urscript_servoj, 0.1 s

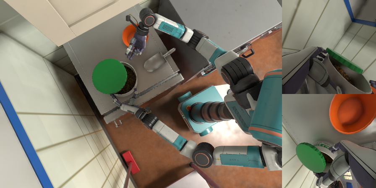R joints -9 42 56 98 82 -98 127, 372 -553 155, 85 51 -12, -10 -6 -99, 93, tips 15 -9 122, 24 103 119, 7 105 123, -9 32 79, -18 32 70. L joints 58 -14 -87 49 44 5 87, 495 -401 79, -25 -93 -26, -95 29 -12, 93, tips 20 20 118, 24 -117 111, 5 -108 121, -12 -105 120, -28 -102 98. Torso joints 428. Camera 478 -232 1207, -6 -10 -99, -87 50 0
servoj([-0.1647, 0.7278, 0.9836, 1.7072, 1.4294, -1.7105, 2.2114]) # right
rq_move(0) # right
set_thumb([0.015, -0.009, 0.122]) # right
set_index([0.024, 0.103, 0.119]) # right
set_middle([0.007, 0.105, 0.123]) # right
set_ring([-0.009, 0.032, 0.079]) # right
set_little([-0.018, 0.032, 0.070]) # right
servoj([1.0080, -0.2504, -1.5219, 0.8603, 0.7763, 0.0911, 1.5125]) # left
rq_move(0) # left
set_thumb([0.020, 0.020, 0.118]) # left
set_index([0.024, -0.117, 0.111]) # left
set_middle([0.005, -0.108, 0.121]) # left
set_ring([-0.012, -0.105, 0.120]) # left
set_little([-0.028, -0.102, 0.098]) # left
set_torso([0.428])

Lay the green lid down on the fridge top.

servoj([-0.1183, 0.7773, 0.9293, 1.5822, 1.4566, -1.7141, 2.1296]) # right
rq_move(29) # right
set_thumb([0.015, 0.000, 0.122]) # right
set_index([0.024, 0.095, 0.122]) # right
set_middle([0.007, 0.096, 0.123]) # right
set_ring([-0.009, 0.031, 0.078]) # right
set_little([-0.017, 0.031, 0.071]) # right
servoj([1.0078, -0.2495, -1.5214, 0.8622, 0.7762, 0.0904, 1.5120]) # left
set_index([0.024, -0.118, 0.111]) # left
set_middle([0.005, -0.107, 0.121]) # left
set_ring([-0.013, -0.105, 0.121]) # left
